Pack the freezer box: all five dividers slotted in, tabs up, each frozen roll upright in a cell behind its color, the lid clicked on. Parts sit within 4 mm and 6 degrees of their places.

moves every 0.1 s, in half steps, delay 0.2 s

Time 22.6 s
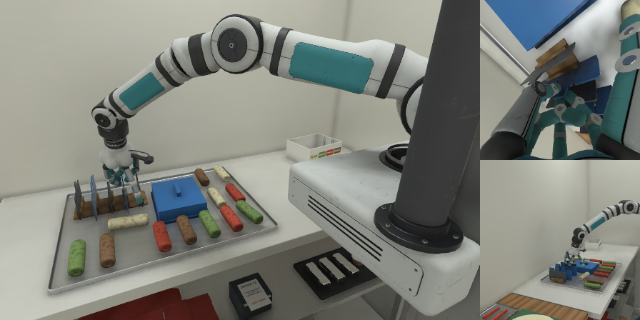C523 R405605457485593533409500459009t500490647i611464630m508511647r492511647l520506593e501504401

Rt500504497m494491495r506492496
Rt500507495m493492495r506492496
Rt500509494r508492494
Rt500511493m494493495r509491492
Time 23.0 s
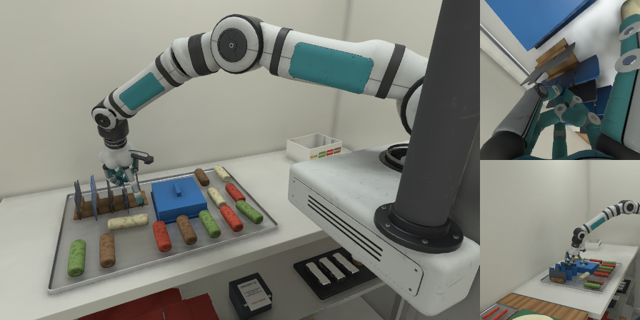C523 R405605457485593533409500459002t500492646i611464630m507508647r494508647l520506593e501504401

Rt500512493r510491492
Rt500513493r510491492
hold
R503494499
R503486499
R503476499
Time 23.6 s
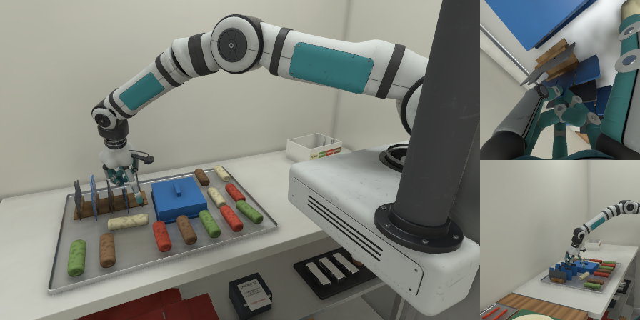C523 R405605457485593533409500459001t500494646i611464630m507508647r495508647l520506593e501504401

R504452500
R504428500
R508404501500502500500
R517396506500504500500
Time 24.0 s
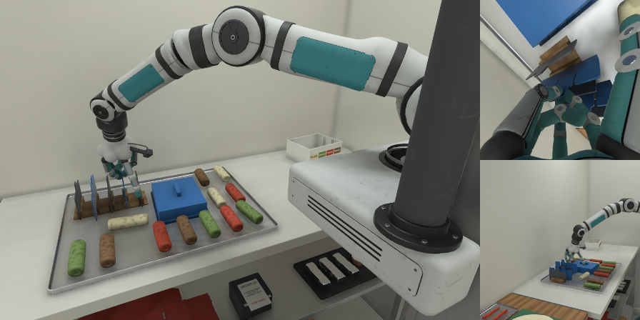C523 R405600457485593533409500459001t500494646i611464630m507508647r495508647l520506593e501501401

R537412520500508500500
R562440538500514500500
R588470555500522500500
R606490565500526500500
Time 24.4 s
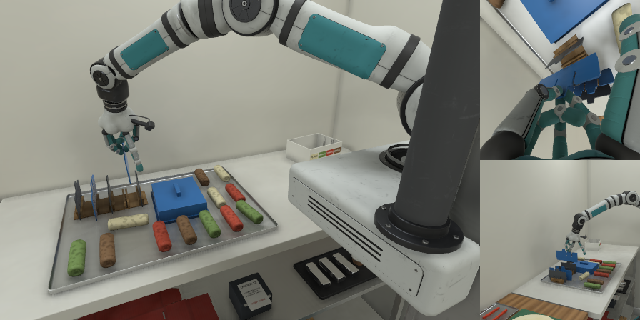C523 R409580459486593533407500462001t500494646i611464630m507508647r495508647l520506593e507488400

R613498568499528502500
R613498568499528502500
R613498568500528500500
R613498570500530500500
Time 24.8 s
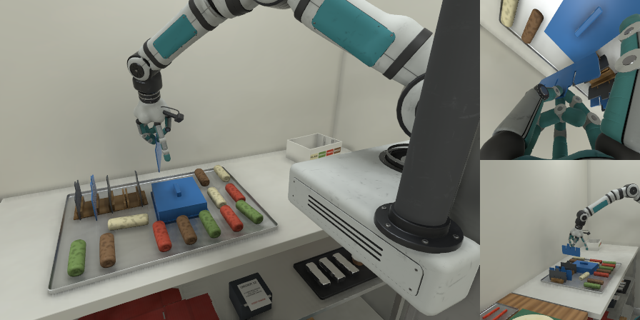C523 R433576475492593535402498482001t500494646i611464630m507508647r495508647l520506593e517476405

R611498569500530500500
R613498568500528500500
R613498568500528500500
R613498570500528500500
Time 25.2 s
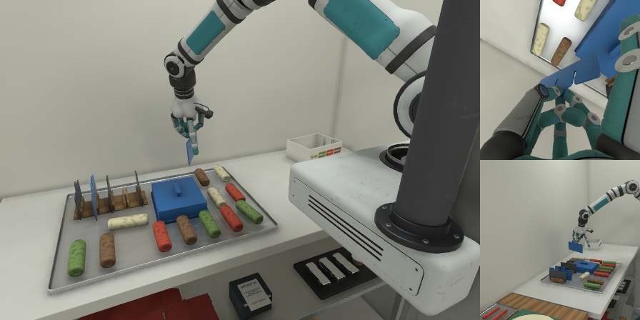C523 R455577488499593536400498502001t500494646i611464630m507508647r495508647l520506593e527469410

R613500570502528501500
R613500568502528501500
R611498568500528500500
R613498568500528500500
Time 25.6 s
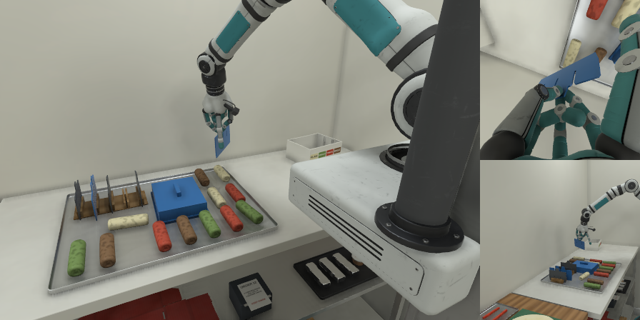C523 R483577506506593535403497526001t500494646i611464630m507508647r495508647l520506593e536466417

R613498570502528501500
R613498570502528501500
R613498570502528501500
R613500568502528501500
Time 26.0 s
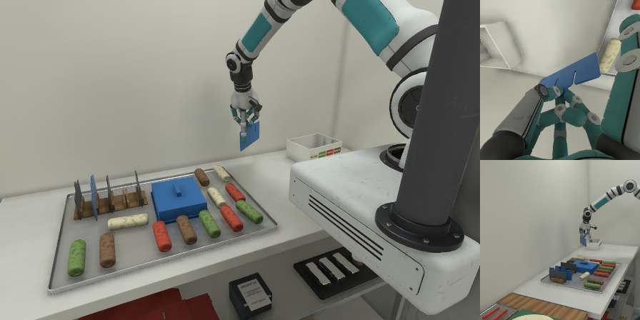C523 R508577521513593533411496546001t500494646i611464630m507508647r495508647l520506593e545467424

R611500568502528501500
R611500569500528500500
R613498570500528500500
R613500570503528499500
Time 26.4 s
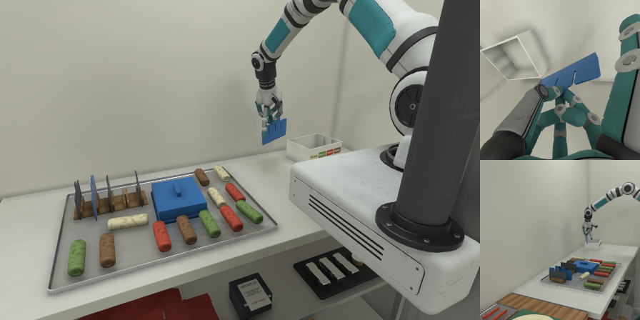C523 R530578535518593531422495562001t500494646i611464630m507508647r495508647l520506593e553471432

R611500568503528499500
R606502565502526501500
R594508557502520501500
R575516545503514499500
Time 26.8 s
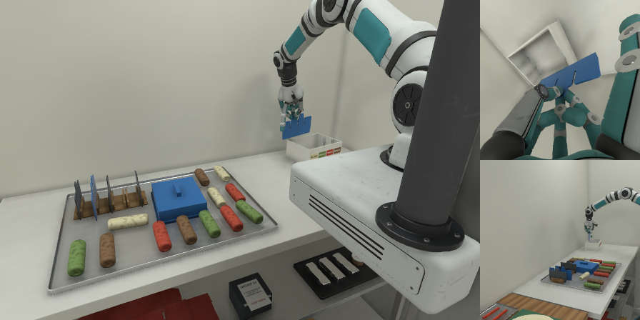C523 R555578551525593526437495577001t500494646i611464630m507508647r495508647l520506593e562481442

R549518529503508499500
R527514514
R509506504
hold
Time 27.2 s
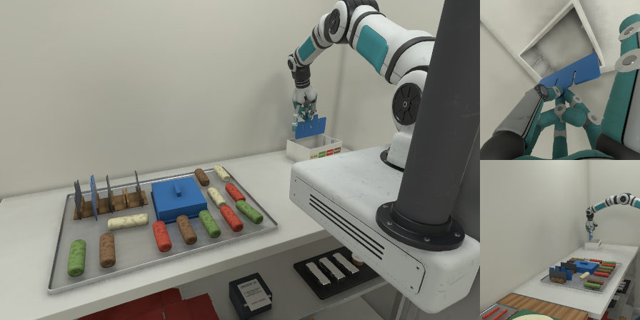C523 R572581561527593523446495584001t500494646i611464630m507508647r495508647l520506593e568492450

hold
hold
hold
hold
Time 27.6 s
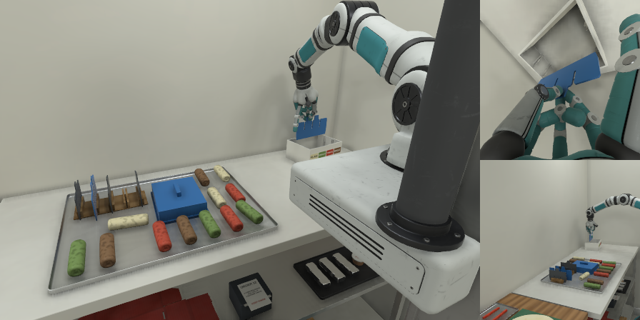C523 R573582562527593524446494584001t500494646i611464630m507508647r495508647l520506593e569494450

R499498497
hold
hold
hold
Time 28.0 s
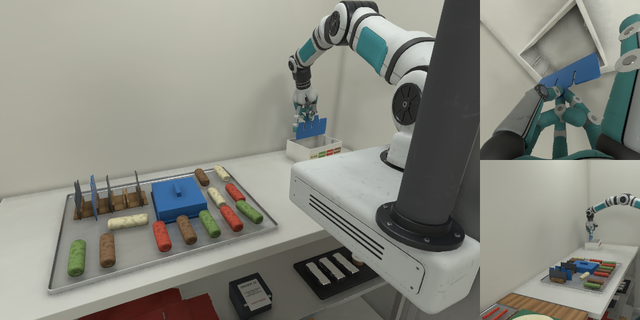C523 R573583562527593524446494584001t500494646i611464630m507508647r495508647l520506593e569494450

R502502494502502501500
R500506494
R500514494501502503500
R502520494
R504524495502500501500
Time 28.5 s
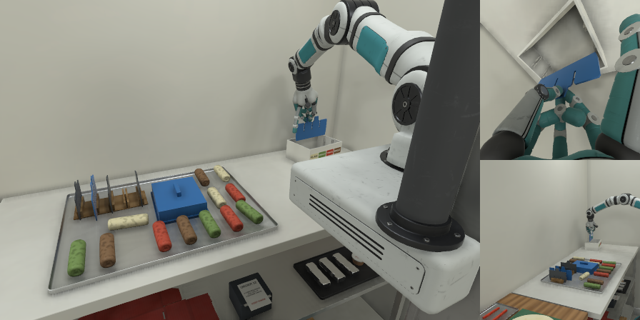C523 R573583561527593524447494585001t500494646i611464630m507508647r495508647l520506593e569493450

R501524496
R501518498
R501510498
R501504498
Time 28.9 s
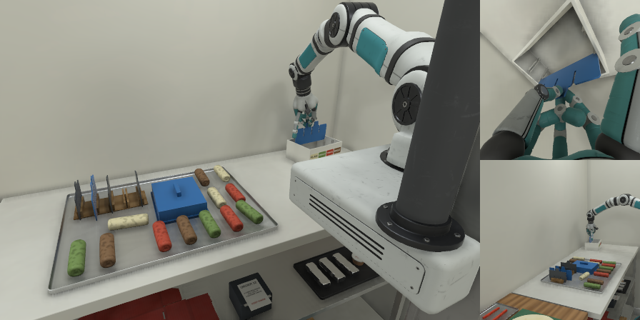C523 R573589561527593525447492585001t500494646i611464630m507508647r495508647l520506593e569494450

hold
hold
hold
R501504498
R501514498
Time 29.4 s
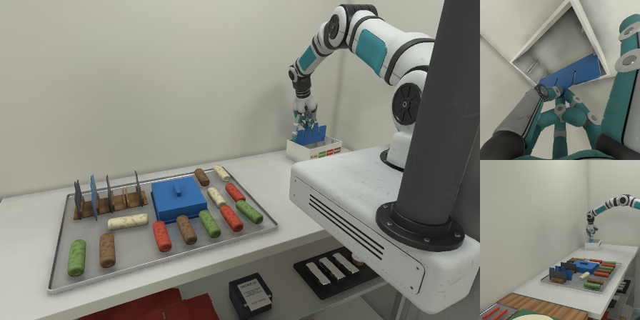C523 R573591561527593525447492585001t500494646i611464630m507508647r495508647l520506593e569495451

R501530498
R501540496
R501544496
R501542498
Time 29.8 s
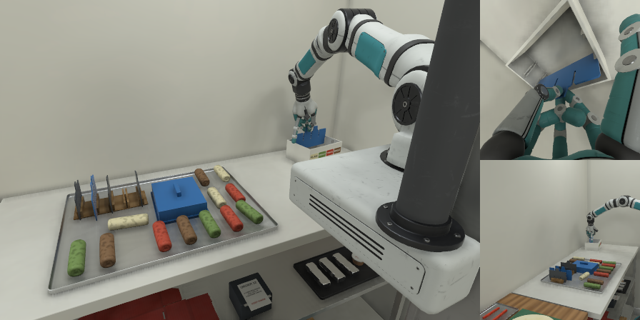C523 R573595561527593525448492585001t500494646i611464630m507508647r495508647l520506593e569498452

R501532498
R501524496
R501512498
R501506498
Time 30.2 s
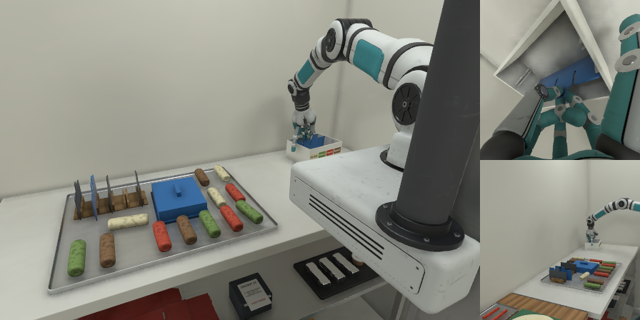C523 R573605561527593525447493585001t500494646i611464630m507508647r495508647l520506593e569503453

hold
hold
Rt500491500m504505501r496505501
hold
R501502496r496505500
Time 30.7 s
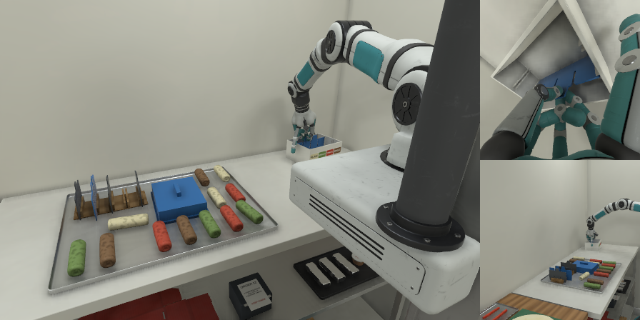C523 R573606561527593525447492585001t500494646i611464630m507508647r495508647l520506593e569504454

Rt500490501m503504500r496505500
Rt500494501m501502499
Rt500497501m500502499r499502500
R501498498
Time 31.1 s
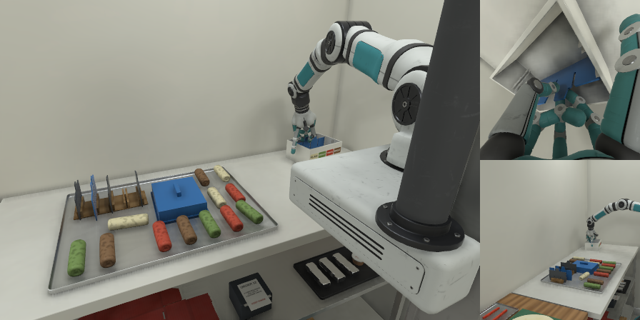C523 R573606561527593525447492585015t500486646i611464630m510512648r491513647l520506593e569504454

Rt500501500
hold
hold
R501486498
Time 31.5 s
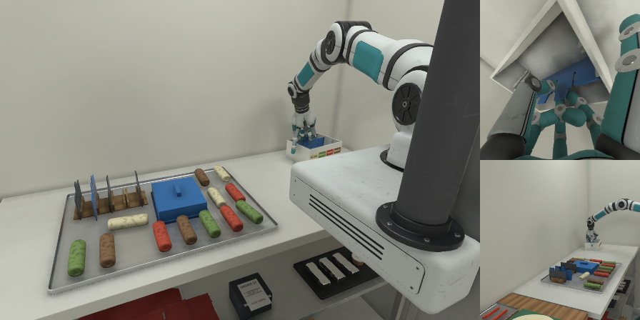C523 R573606561527593525447492585021t500481647i611464630m511515647r489515647l520506593e569504454

R501470498
R501452496
R501442496
R501450498
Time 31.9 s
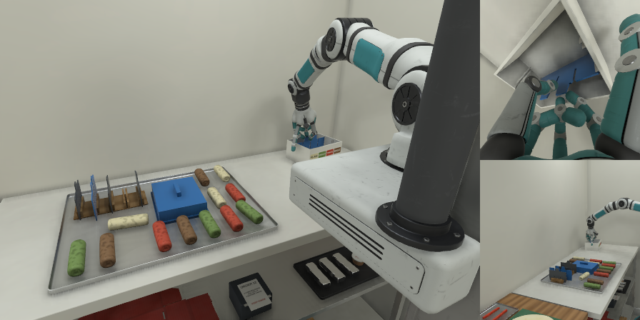C523 R573602561527593525447492585021t500481647i611464630m511515647r489515647l520506593e569503453

R501464498
R501480498
hold
hold
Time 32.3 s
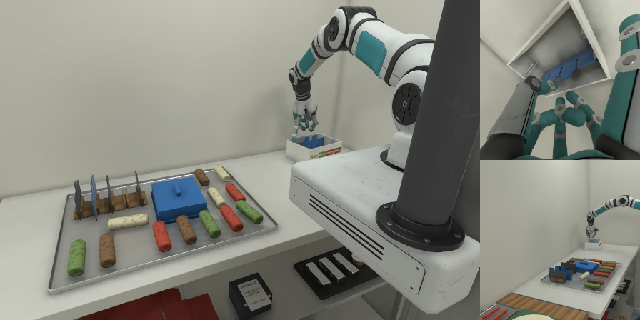C523 R573593561527593525447492585021t500481647i611464630m511515647r489515647l520506593e569497451

hold
B500504500
B500516500
B501531499
B501544499
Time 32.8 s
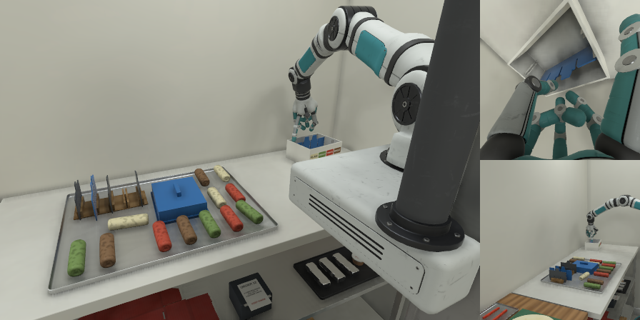C523 R572593561526593525447492585021t500481647i611464630m511515647r489515647l520506593e568496451

B501551499
B501551499
B501544499
B500531499
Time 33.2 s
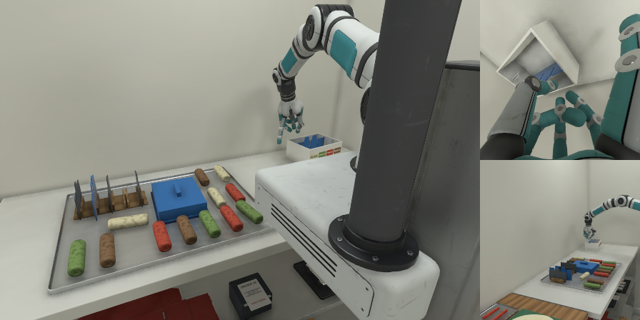C523 R553593552527593525448492585021t500481647i611464630m511515647r489515647l520506593e552496444

B500515500
hold
hold
hold
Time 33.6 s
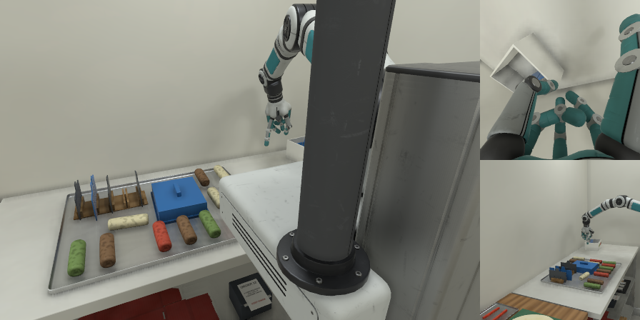C523 R543593547527593525448492585021t500481647i611464630m511515647r489515647l520506593e540496438

hold
hold
hold
hold
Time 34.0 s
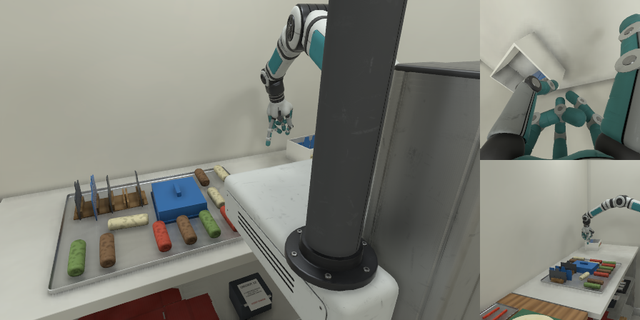C523 R544593548527593525448492585021t500481647i611464630m511515647r489515647l520506593e540496438

hold
R485498488500496500500
R465496474500490500500
R439494458500484500500
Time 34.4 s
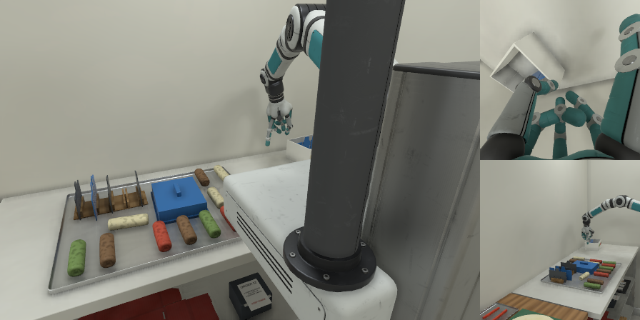C523 R544593548527593525448492585021t500481647i611464630m511515647r489515647l520506593e540496438

R418494444498478499500
R405494435498474499500
R399494433498472499500
R397494432498472499500
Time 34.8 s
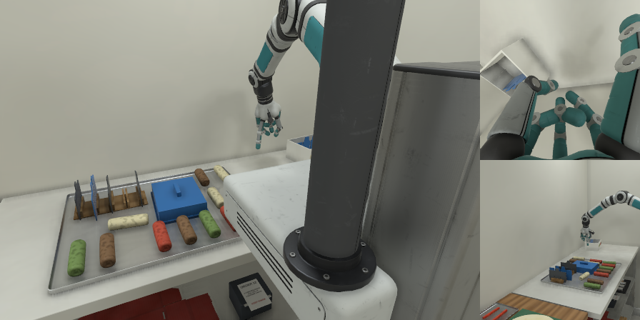C523 R528592538523593528436493577021t500481647i611464630m511515647r489515647l520506593e535487433

R398494430498472499500
R398494430498472499500
R397494432500472500500
R399496433498472499500
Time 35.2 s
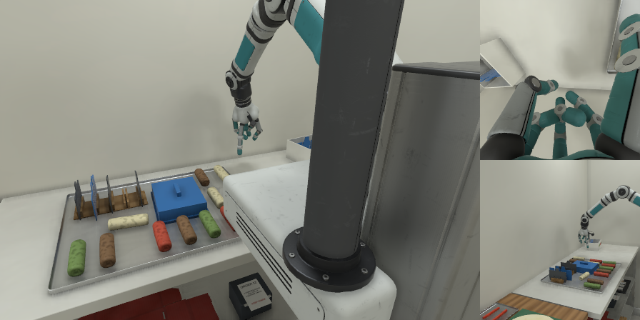C523 R505591523518593532421494561021t500481647i611464630m511515647r490515647l520506593e525477425

R399494433498472499500
R399494433498472499500
R400494431498472499500
R400496431500472500500
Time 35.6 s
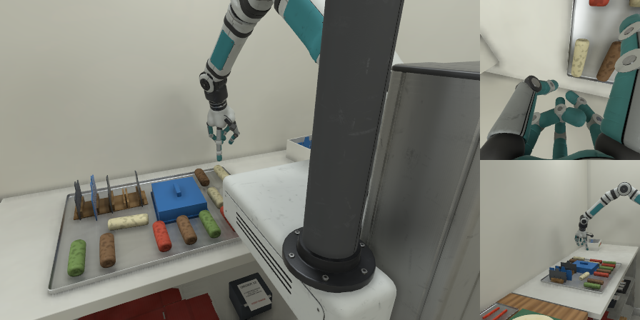C523 R484591510513593534411496545021t500481647i611464630m511515647r489515647l520506593e517472417

R399494433500472500500
R399494433498472499500
R399494433498472499500
R399494433500472500500
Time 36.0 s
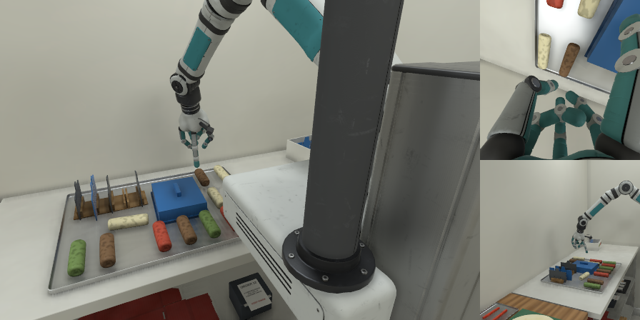C523 R458590494505593536402497522021t500481647i611464630m511515647r489515647l520506593e508470409

R399494433500470500500
R399494433498470499500
R399494433500472500500
R401494433500472500500
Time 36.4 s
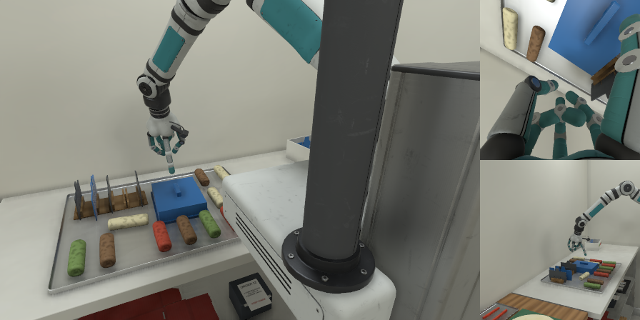C523 R434589479498593536400498500021t500481647i611464630m511515647r490515647l520506593e499471402

R401494433500472500500
R399494433500472500500
R399496433500472500500
R406500437500474500500
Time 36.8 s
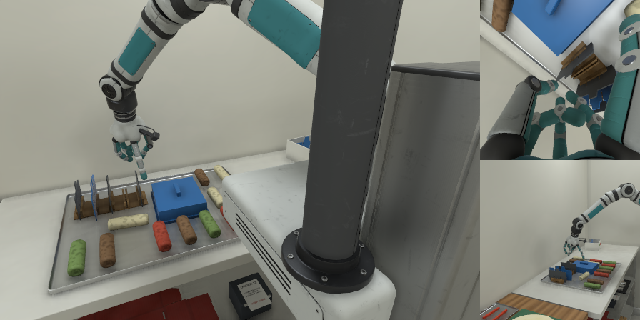C523 R411588464492593535402499478021t500481647i611464630m511515647r490515647l520506593e491475396

R416508443500478500500
R436522455500486500500
R452532467500492500500
R472530479
